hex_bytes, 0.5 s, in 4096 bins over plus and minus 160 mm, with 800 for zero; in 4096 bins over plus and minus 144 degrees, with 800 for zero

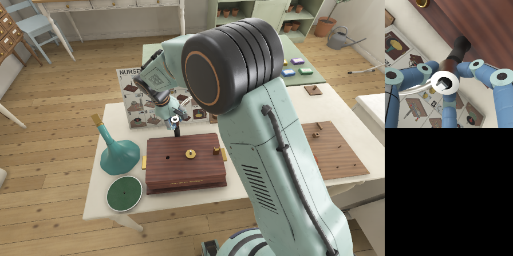R -73 592 465, 21 97 14, -90 24 -35, 22, tips 0 -21 146, 16 10 145, -15 10 144. Base. Head -8 54. Camera 759, 0 81 59, 100 0 0

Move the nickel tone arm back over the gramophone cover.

7EF80180681E87B9EDD648007C684D84881D8807BD82687F800800800800800
